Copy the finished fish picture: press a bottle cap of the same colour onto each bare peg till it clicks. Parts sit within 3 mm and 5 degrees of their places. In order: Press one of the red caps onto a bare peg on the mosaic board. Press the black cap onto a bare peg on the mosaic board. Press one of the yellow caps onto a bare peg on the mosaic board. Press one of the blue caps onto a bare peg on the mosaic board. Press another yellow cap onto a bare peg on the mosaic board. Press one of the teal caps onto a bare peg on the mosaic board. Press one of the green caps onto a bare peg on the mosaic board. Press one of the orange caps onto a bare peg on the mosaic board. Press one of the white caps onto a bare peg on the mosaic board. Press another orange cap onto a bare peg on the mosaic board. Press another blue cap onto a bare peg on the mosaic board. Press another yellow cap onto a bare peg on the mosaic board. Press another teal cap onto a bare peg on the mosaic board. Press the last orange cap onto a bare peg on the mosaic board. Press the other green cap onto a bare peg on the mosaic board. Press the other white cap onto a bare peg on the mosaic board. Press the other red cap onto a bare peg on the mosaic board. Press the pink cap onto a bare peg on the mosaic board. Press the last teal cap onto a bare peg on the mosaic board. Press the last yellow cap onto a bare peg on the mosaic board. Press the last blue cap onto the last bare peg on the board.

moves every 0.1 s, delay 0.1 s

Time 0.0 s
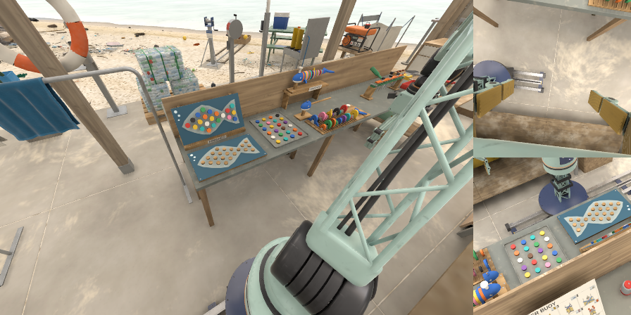C547 R670630400500600500588500547176e608469336

hold
B500498503
B500494512
B500489525
B500483538
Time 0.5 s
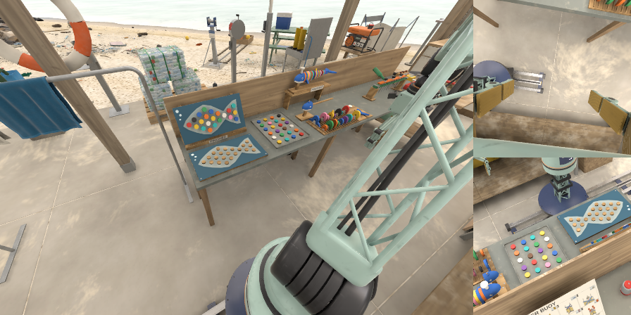C547 R670630400500600500588500547176e608469335

B499477549
B498472558
B497468566
B495465573
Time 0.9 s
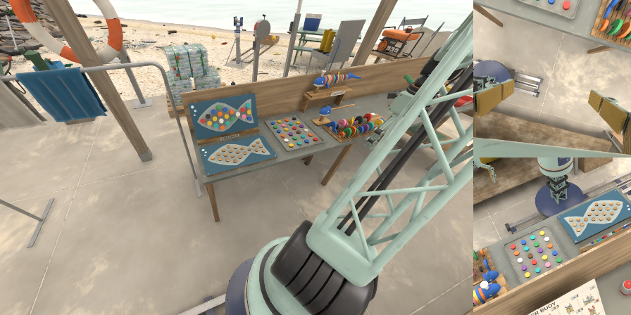C547 R670630400500600500588500547176e608469334

B492463578
B490462581
B488462582
B486464579
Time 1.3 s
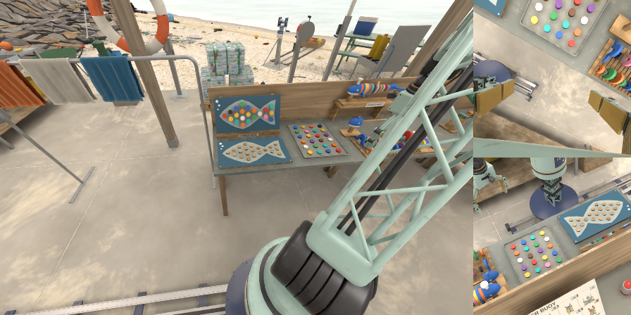C547 R670630400500600499588500547176e608469334

B485467575
B485471570
B486476562
B487480553
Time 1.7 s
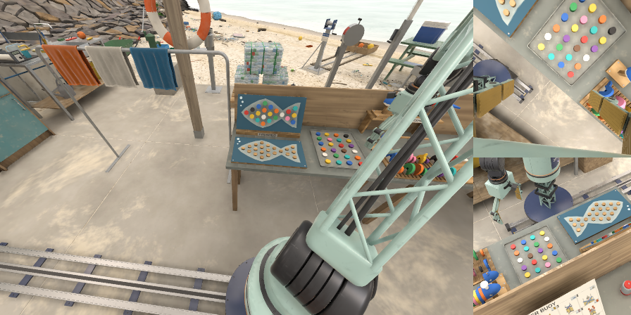C547 R670630400500600499588500547176e608469335

B488484542
B491489530
B495494517
hold
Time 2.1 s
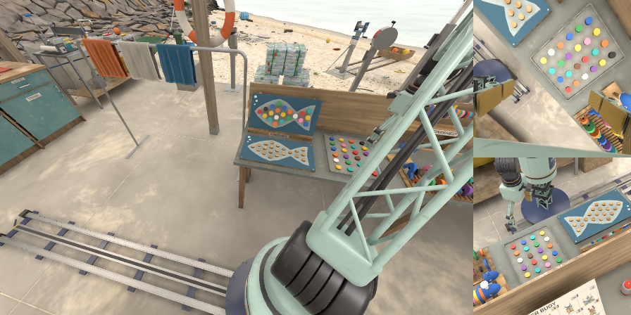C547 R670630400500600499588500547176e607469336

hold
hold
hold
R504504507500508500460
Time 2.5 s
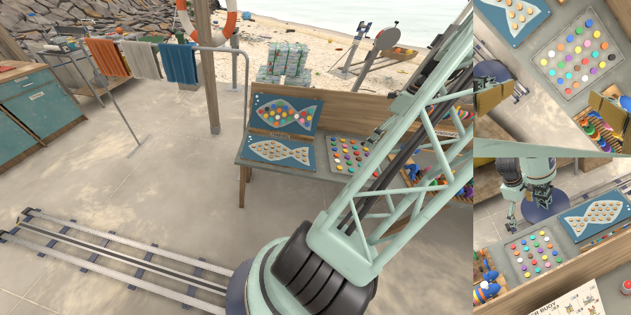C547 R670630400500600500588500547176e608469336

R509509515500515500460
R514516523500519500460
R517520527500519500460
R518522530500519500460
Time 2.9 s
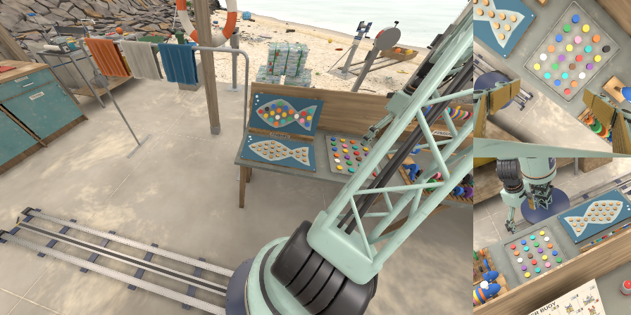C547 R674634407500600499596501527147e611473340

R518524531501518499460
R518524529501518499460
R517525529501519499460
R517527529502519499460
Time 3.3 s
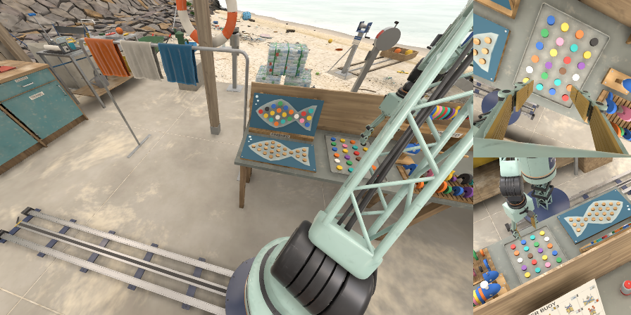C547 R682644419499600498600501500090e619485351

R516528527502519498463
R516529525502519498500
R514532524501518499500
R513534522501518499500
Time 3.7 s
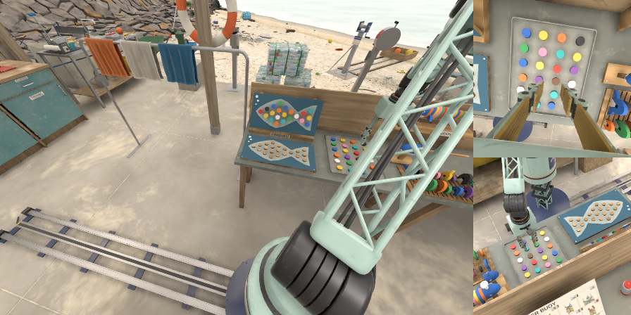C547 R688656430499600499596501473045e625498361

R511535519502519498500
R509535514502519498500
R506534509502519499500
R504528506502518499500
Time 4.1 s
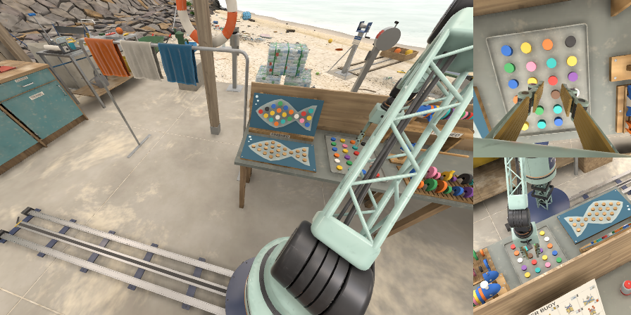C547 R693670437499600498585500448045e631511369

R502520502501517499500
R500509500501511499500
R500503500
hold
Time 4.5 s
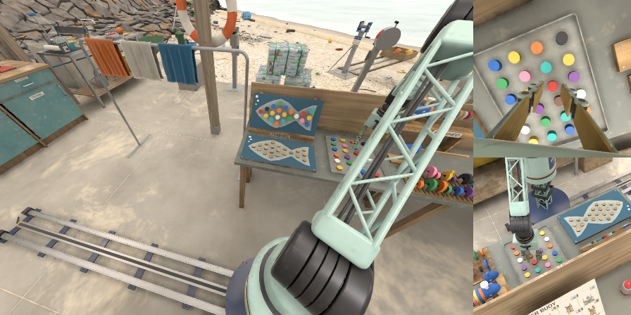C547 R693678439499600499573500432045e633517371

hold
R500508499
R500515499
R500517499
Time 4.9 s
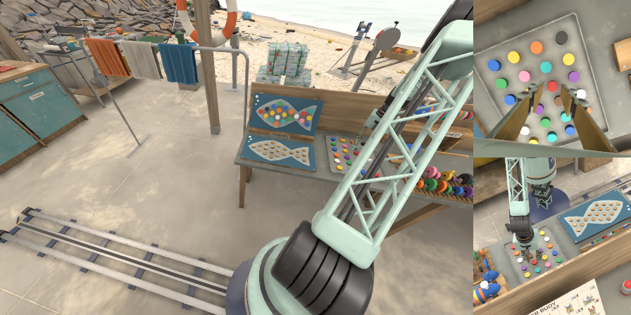C547 R693679438500600500573500432045e634517371

R500511500500500500460
R500506500500500500460
R500504500500500500460
R500501500500500499460
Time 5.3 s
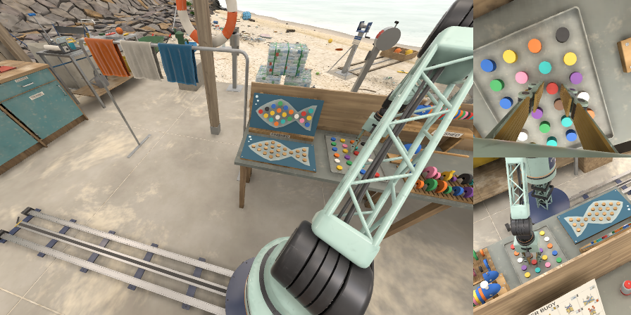C547 R693684438499600500573500432039e635521373

R500500500500500499467
R500500500
hold
hold
hold
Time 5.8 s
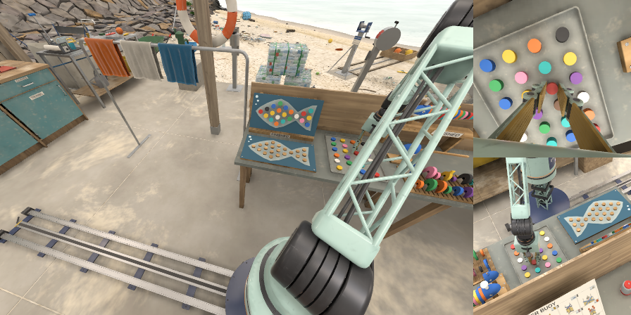C547 R693684438500600500573500432029e635520373

R498489500
R493476501
R479467502
R465469503
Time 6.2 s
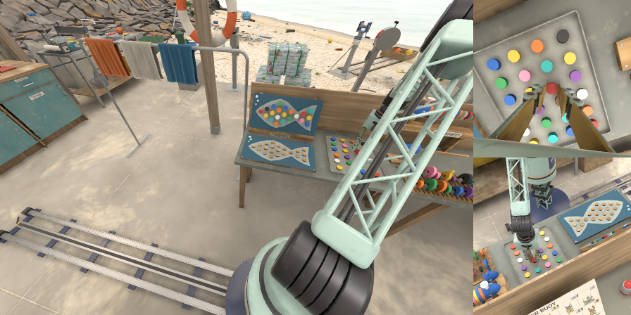C547 R691677438501600500573500432029e633517372

R453479504
R447488505499500501500
R445497505
R445499505
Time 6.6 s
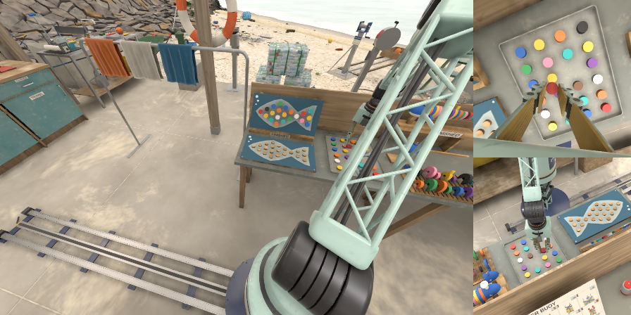C547 R672670440502600500573499432029e621505371

R445500505
R444500505
R444500504
R444500505
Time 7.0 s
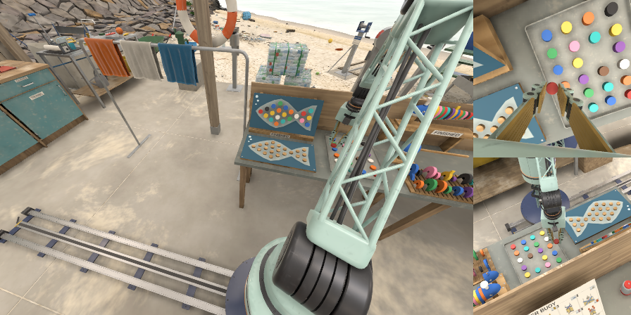C547 R648670442502600500573499432029e608498374

R444500505
R444500505
R444501505
R445500505
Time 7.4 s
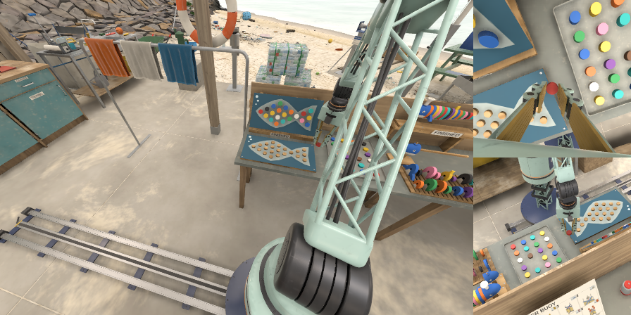C547 R625670443502600500573499432029e594493377

R445499505
R445500505
R444501505
R444500505
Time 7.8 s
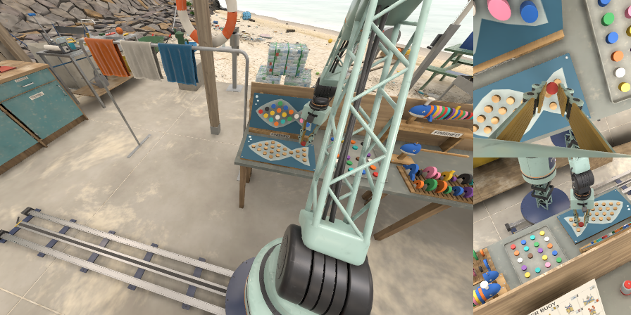C547 R602670445501600500573499432029e580490379

R444500505
R445500506
R445500506
R445500505
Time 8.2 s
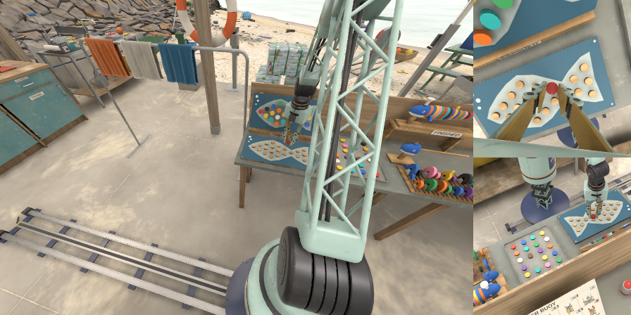C547 R579670447502600500573499432029e566488382

R444500504
R444500505
R445500505
R445501505
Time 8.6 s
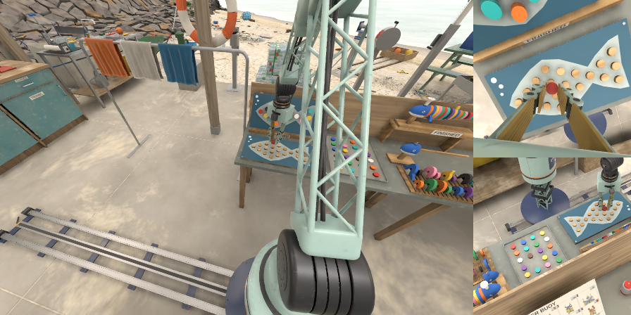C547 R555670449502600500573499432029e551487383

R445502505
R447505505
R457509504
R469512503
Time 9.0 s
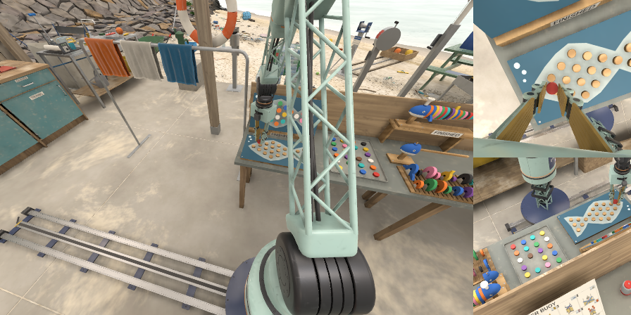C547 R533671451502600499573498432029e536488385

R484511502
R494507501
R499503500
hold
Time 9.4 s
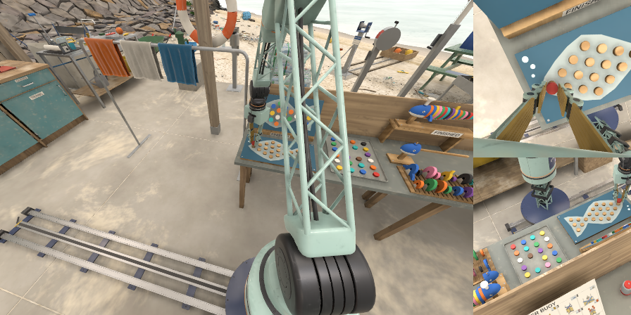C547 R527675451500600500573499432029e531491387

hold
hold
hold
R500507501
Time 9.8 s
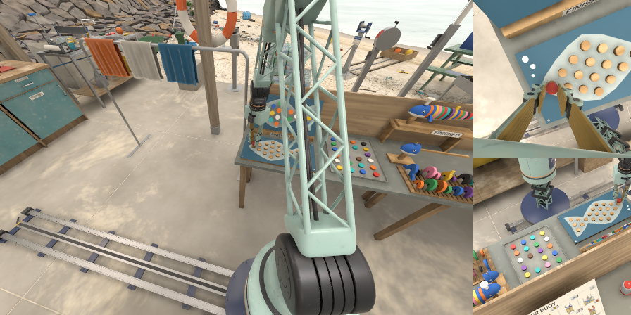C547 R527675451500600500573500432029e531491387

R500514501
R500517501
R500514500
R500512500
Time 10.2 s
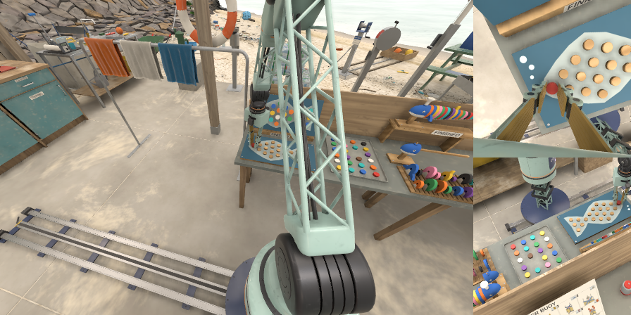C547 R527680452500600499573499432029e531494390

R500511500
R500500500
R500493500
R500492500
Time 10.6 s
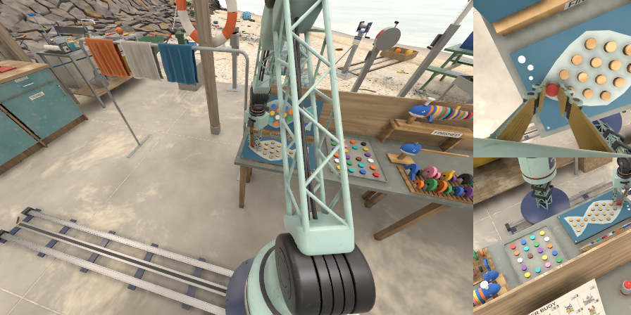C547 R527682452500600500573500432028e531496391

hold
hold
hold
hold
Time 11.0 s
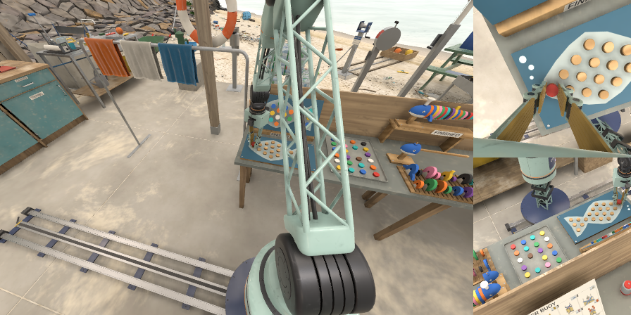C547 R527680452500600500573500432028e531495391

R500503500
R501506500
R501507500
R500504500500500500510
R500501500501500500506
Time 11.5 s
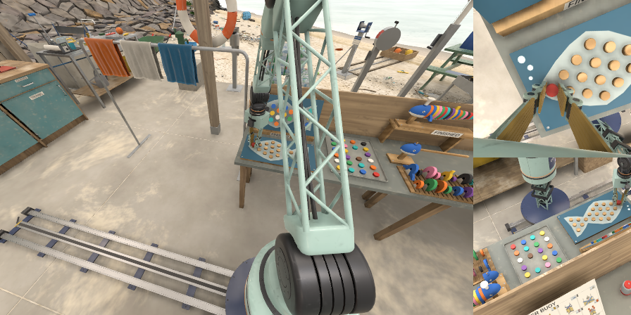C547 R527682452500600500573500432028e531496392

R500501500
hold
hold
hold
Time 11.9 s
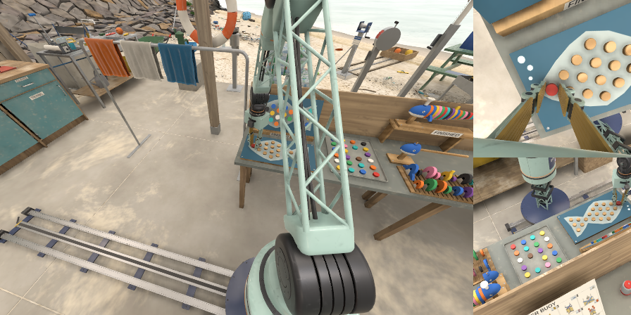C547 R527682452500600500573500432035e531496392

R500498500
R499495500500500500490
R499495500500500500465
hold
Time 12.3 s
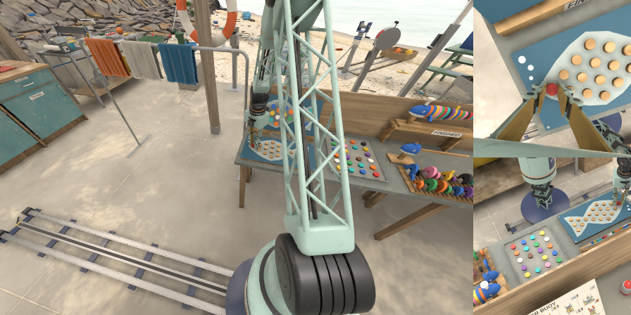C547 R527681452500600500573500432029e531496391

hold
hold
R500502500
R500504500
R500507500
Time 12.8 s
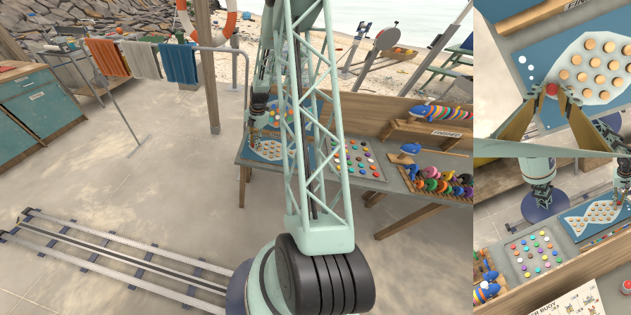C547 R527682452500600500573500432029e531495391

R500507500
R500506500
hold
hold
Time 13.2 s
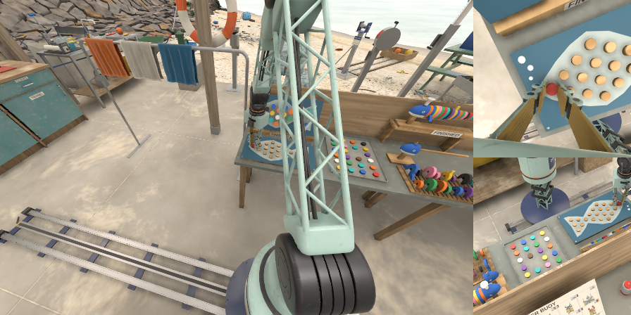C547 R527682452500600500573500432029e531496392

R500502500
R500498500
hold
hold
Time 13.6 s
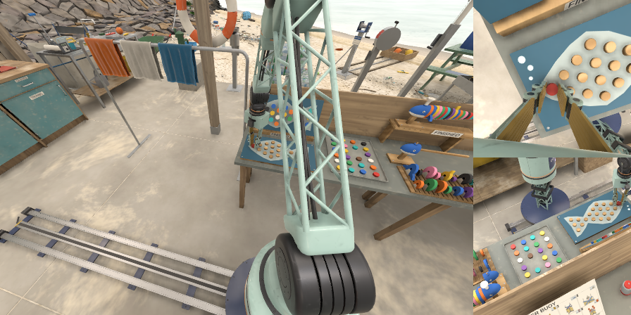C547 R527682452500600500573500432029e531496391

hold
R499498500500500501510
R500498500500500501506
hold
R500498500
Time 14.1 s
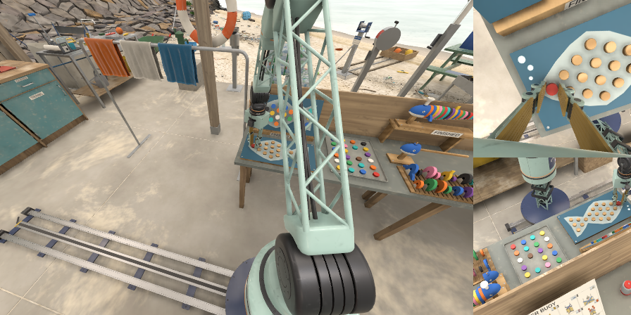C547 R527682452500600499573500432035e531496392

R500495500
R500486500
R506478499501500500511
R516475498
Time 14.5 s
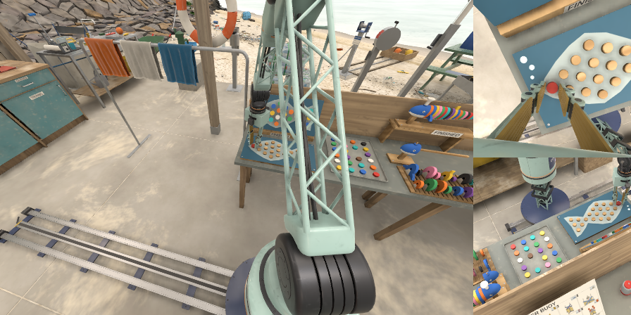C547 R527678452500600500573500432035e531494390

R531478497
R544485496
R553493496
R556498496
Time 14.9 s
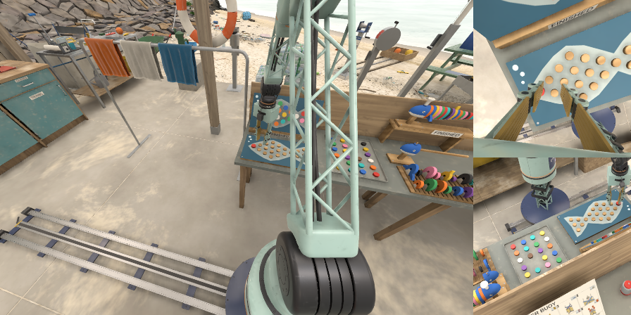C547 R541670450499600501573501432046e539487384

R555500497499501499500
R555501497
R555501498
R556501498
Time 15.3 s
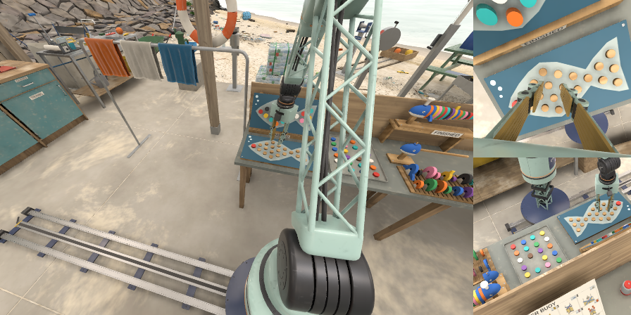C547 R564670449498600500573501431046e555487383

R556500498
R555500499
R555500500
R556500500
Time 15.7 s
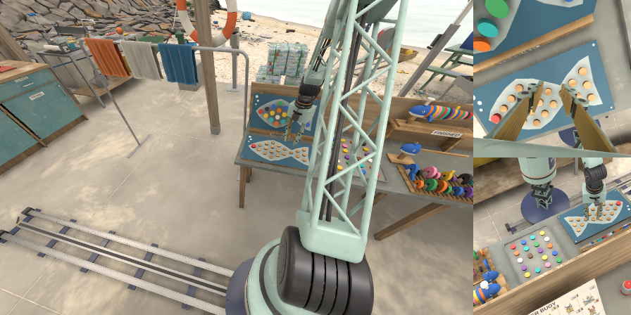C547 R588670449498600500573501431046e569489382

R556500501
R555501501
R555501502
R556500502
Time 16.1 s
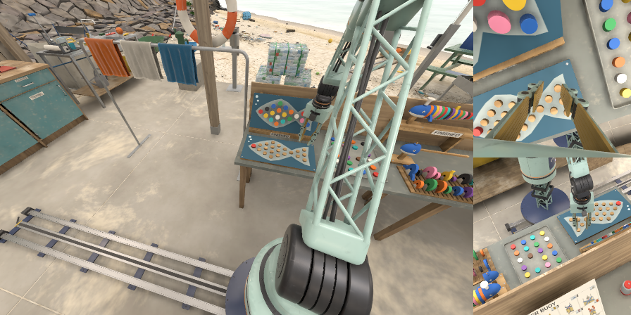C547 R611670449498600500573501431046e583492381

R556500502
R556501503
R555500504
R555500504
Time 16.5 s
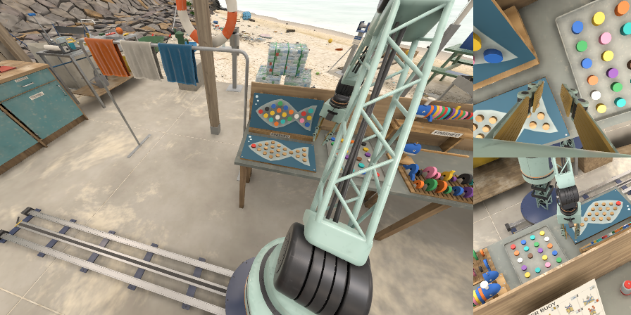C547 R634670451498600500573501431046e597498380

R555501504
R555501505
R556501506
R556501506
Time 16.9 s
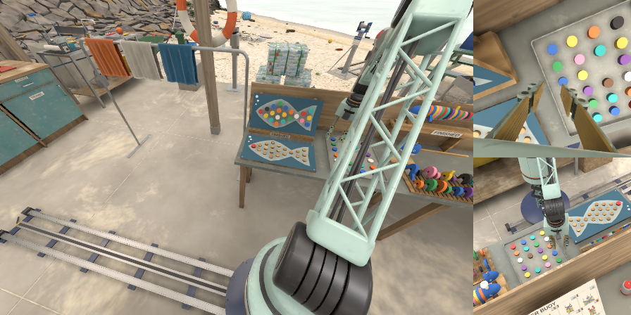C547 R657670452498600499573501431046e610505379

R555500506
R555500507
R555501508
R555501508
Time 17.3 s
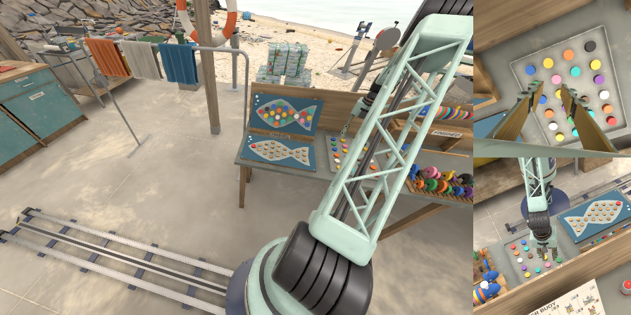C547 R680670455498600499573501431046e622515379

R555501508
R555503508
R553507509
R548512509
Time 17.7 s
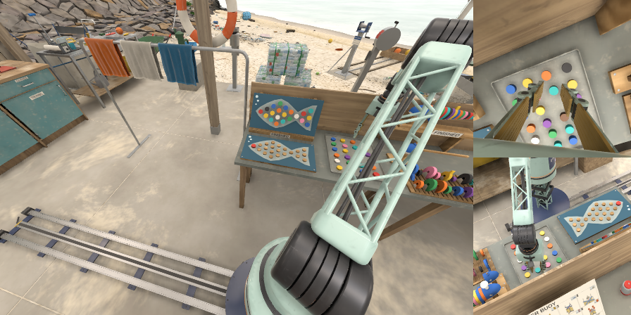C547 R703670458498600499573501431046e635530379

R537517508
R522520505
R510517503
hold
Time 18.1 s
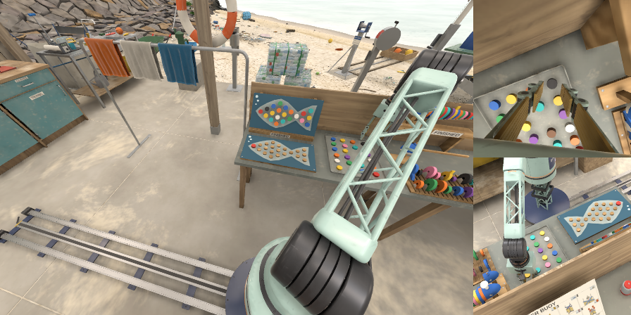C547 R716677460498600499573501431046e644547380

hold
hold
hold
hold
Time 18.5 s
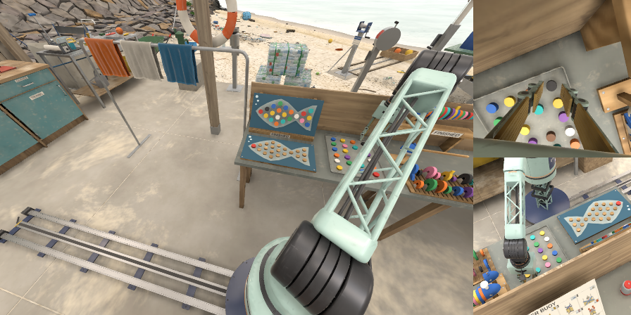C547 R717678461500600500573500431046e644548380

R499507501
R499514501
R499516501
R499511500500500500460
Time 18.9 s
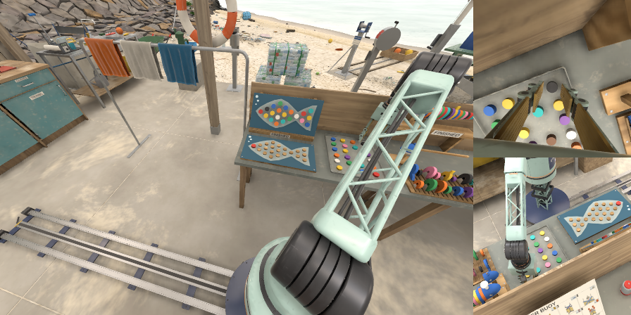C547 R716682461500600500573500431046e644549381

R500505500500500500460
R500504500500500500460
hold
R500500500500500500465
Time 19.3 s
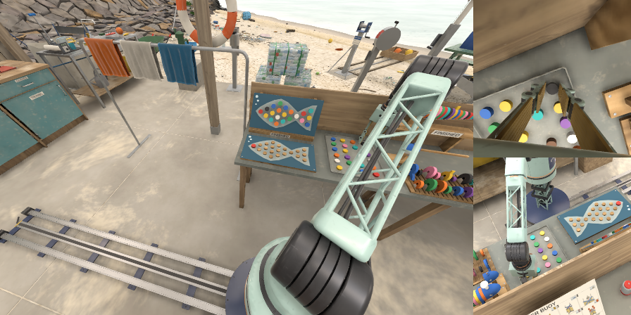C547 R716684461500600500573500431030e644551382

hold
hold
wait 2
R497488499
R492476499
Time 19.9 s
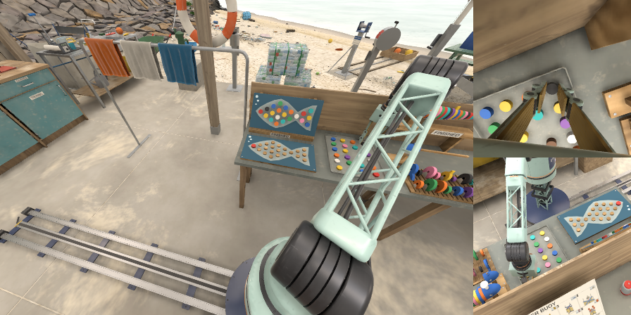C547 R716684461500600500573500431029e644551382

R479466496
R465469494500500500500
R452478491
R446487490
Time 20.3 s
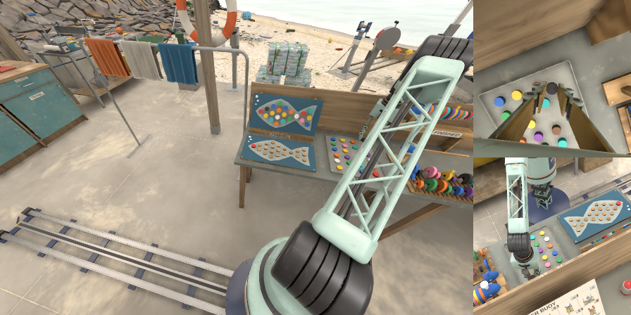C547 R708673460500600501573500431029e638536379

R443497491
R443499492
R443500493
R443500492
